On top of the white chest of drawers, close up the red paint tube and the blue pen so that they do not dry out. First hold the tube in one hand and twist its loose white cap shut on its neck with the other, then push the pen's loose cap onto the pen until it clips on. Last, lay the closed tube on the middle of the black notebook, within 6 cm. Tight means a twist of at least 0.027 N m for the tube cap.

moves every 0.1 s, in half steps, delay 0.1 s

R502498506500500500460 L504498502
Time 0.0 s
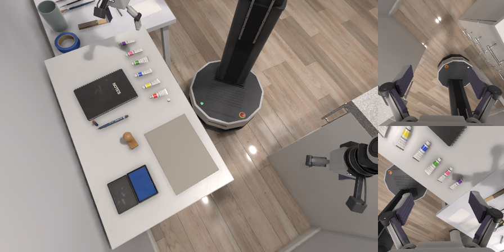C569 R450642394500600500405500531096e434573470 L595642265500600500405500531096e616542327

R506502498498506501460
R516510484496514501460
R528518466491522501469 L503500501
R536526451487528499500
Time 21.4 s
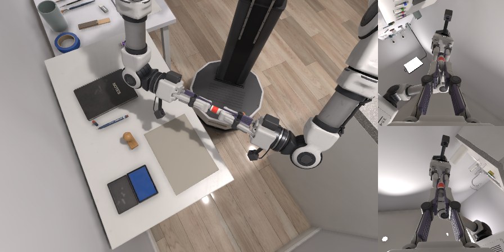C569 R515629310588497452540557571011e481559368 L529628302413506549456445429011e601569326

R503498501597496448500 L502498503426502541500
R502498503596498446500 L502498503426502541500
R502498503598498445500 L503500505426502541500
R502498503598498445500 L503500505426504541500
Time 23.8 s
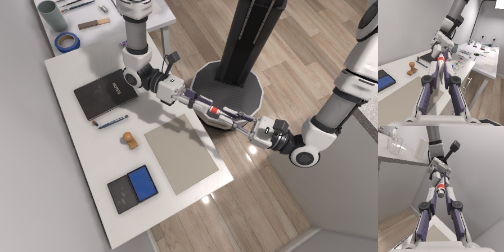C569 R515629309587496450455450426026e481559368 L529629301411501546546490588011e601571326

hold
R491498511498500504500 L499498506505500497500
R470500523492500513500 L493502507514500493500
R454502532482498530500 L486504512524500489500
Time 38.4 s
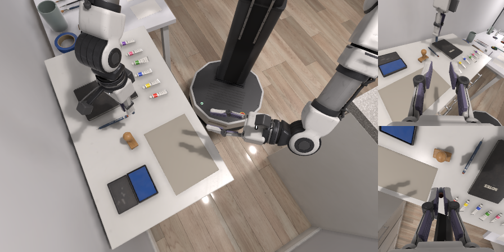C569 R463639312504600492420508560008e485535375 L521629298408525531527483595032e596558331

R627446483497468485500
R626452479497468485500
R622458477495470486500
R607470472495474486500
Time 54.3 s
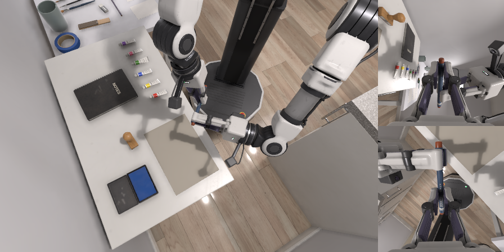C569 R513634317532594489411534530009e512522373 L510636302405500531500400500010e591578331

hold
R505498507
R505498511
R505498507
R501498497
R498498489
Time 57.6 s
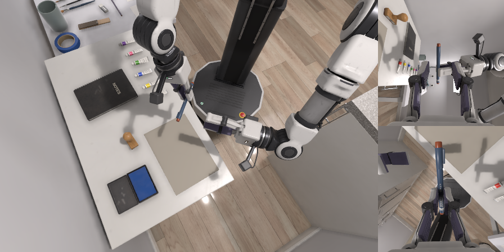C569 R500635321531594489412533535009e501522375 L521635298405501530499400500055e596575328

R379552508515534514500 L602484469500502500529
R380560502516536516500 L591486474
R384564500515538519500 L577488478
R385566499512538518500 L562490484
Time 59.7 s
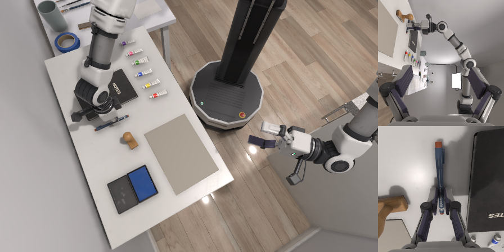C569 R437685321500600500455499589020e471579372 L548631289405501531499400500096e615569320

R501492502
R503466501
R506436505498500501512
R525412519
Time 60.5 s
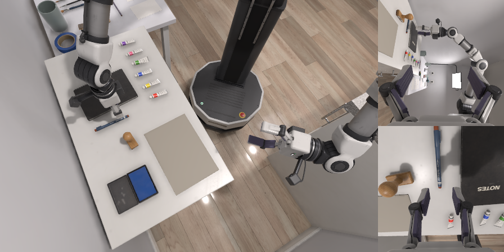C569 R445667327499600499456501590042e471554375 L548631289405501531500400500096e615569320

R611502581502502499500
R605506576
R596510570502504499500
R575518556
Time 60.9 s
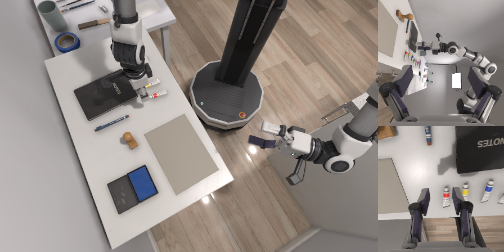C569 R467667342499600499457501590042e478541376 L548631289405501531499400500096e615569320

R553524541
R527520525
R509508513
hold
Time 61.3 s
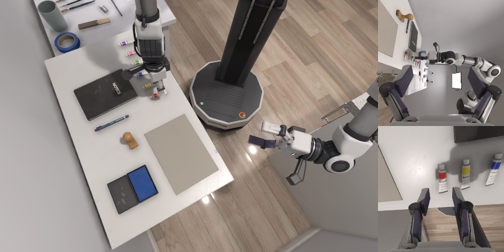C569 R478671350499600499458500591042e483541372 L548631289405501531499400500096e615569320

hold
hold
hold
R490518500502500499500
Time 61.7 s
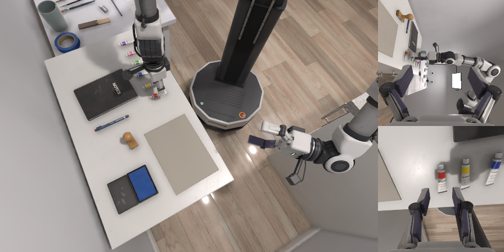C569 R478671350500600500458500591042e483541373 L548631289405501531499400500096e615569320

R478536496502498499500
R475550495
R483550497500498500500
R493546500
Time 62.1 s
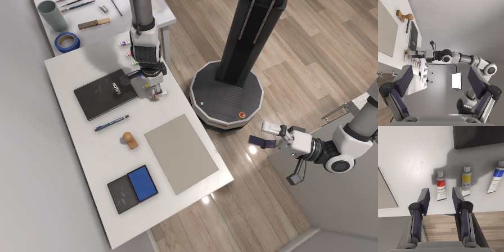C569 R475677349500600501458500591042e480547371 L548631289405501531499400500096e615569320

R498534501
R501518502
hold
hold
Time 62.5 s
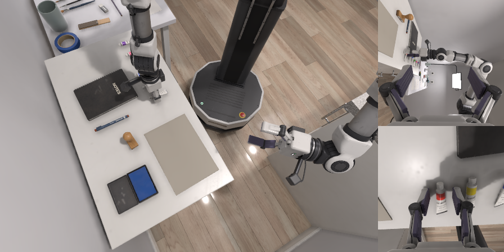C569 R473685349501600501457499590042e479555369 L548631289405501531499400500096e615569320

R502498503
hold
R502498503500500500473
hold
hold
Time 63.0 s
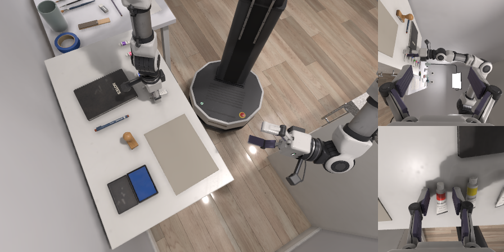C569 R474685349501600501457500590039e480555369 L548631289405501531499400500096e615569320

hold
hold
hold
R501482504500500500497
R501452504
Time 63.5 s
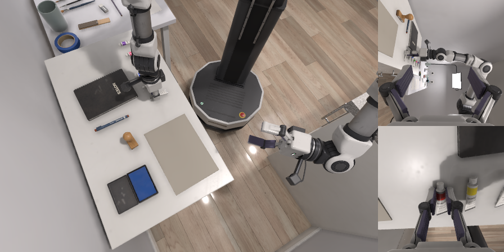C569 R474685349501600501457500590017e480555369 L548631289405501531499400500096e615569320

R483426504
R453414503
R420428504
R389456504
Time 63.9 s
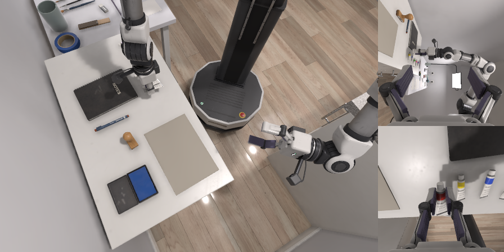C569 R468671349501600500457500590017e476544375 L549631289405500531500400500096e615569320

R371482503
R366494502
R373500502
R384506504
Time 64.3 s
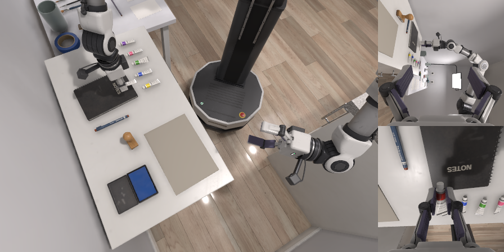C569 R442667349502600500457500590017e461545387 L548631289405501531499400500096e615569320

R400514503
R422522503
R448522502
R475512503
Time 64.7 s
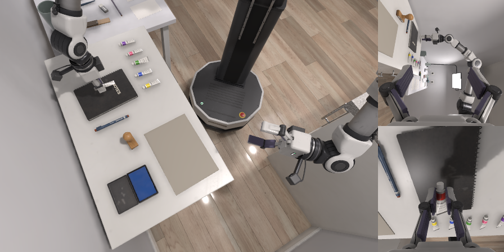C569 R423671350502600501457500590017e453557391 L548631289405501531499400500096e615569320

hold
hold
hold
hold
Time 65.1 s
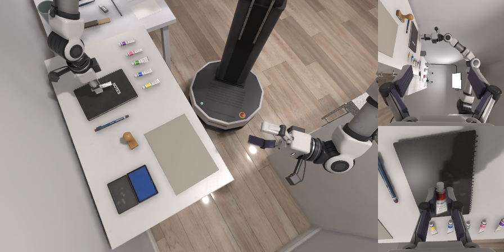C569 R422672350501600501457500590017e453558391 L548631289405501531499400500096e615569320

hold
hold
R503496501
hold
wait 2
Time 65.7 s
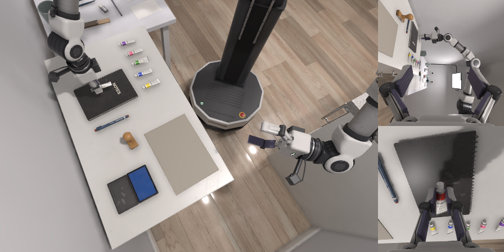C569 R421672349501600501457500590017e453558391 L548631289405501531499400500096e615569320

R503520501
R504544502
R504552502
R502540503
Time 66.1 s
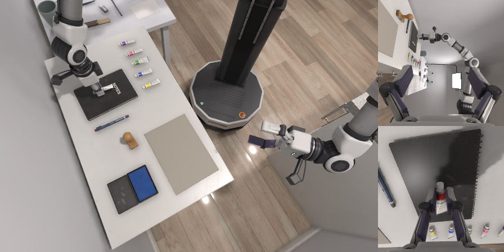C569 R422679349501600501457499590017e454564388 L548631289405501531499400500096e615569320

R502520503
hold
hold
hold
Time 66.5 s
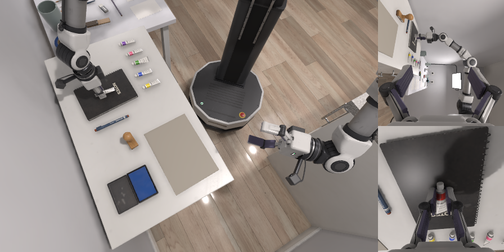C569 R422682349501600501457500590017e454566388 L548631289405501531499400500096e615569320

hold
R503498501500500500527
hold
hold
hold
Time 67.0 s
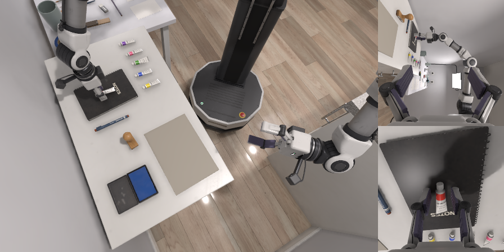C569 R422682349501600501457500590044e454566388 L548631289405501531499400500096e615569320

hold
hold
R502482503
R502458503
R508432509500500500540
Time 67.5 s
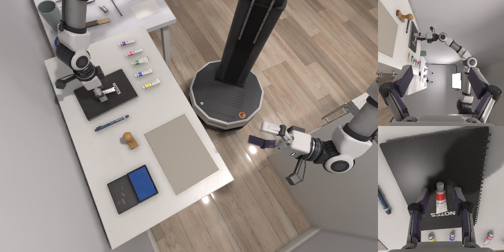C569 R422680349501600501457500590044e454564389 L548631289405501531499400500096e615569320

R519412516500500500540
R528410527500500500540
R535418534502500499525
R537432536
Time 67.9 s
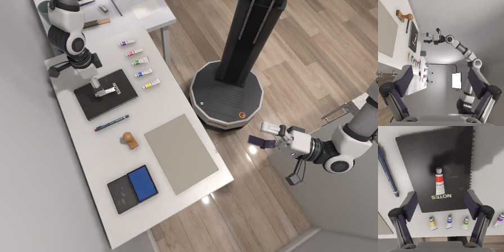C569 R424666352501600500457500590091e452551395 L548631289405501531499400500096e615569320

R534444532
R526460524
hold
R505494507
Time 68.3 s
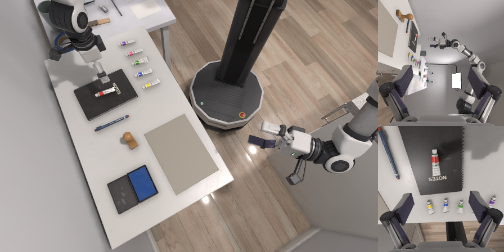C569 R431654358501600500457500590096e451539405 L548631289405501531499400500096e615569320

hold
hold
hold
hold
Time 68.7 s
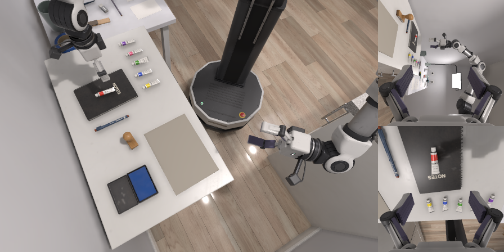C569 R430655358501600501457500590096e451539405 L548631289405501531499400500096e615569320

R505496504
hold
hold
R502496503
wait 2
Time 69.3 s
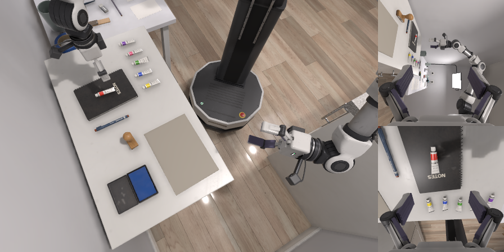C569 R431654358501600501457500590096e451539405 L548631289405501531499400500096e615569320

hold
hold
hold
hold
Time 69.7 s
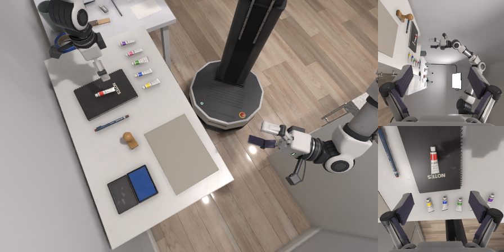C569 R431654358501600501457500590096e451539405 L548631289405501531499400500096e615569320

hold
hold
hold
hold
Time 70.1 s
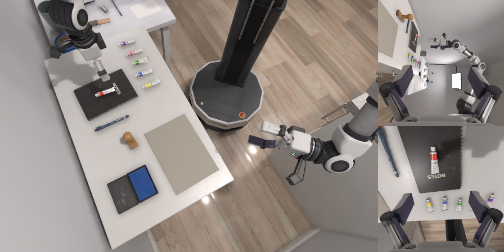C569 R431654358501600501457500590096e451539405 L548631289405501531499400500096e615569320

done
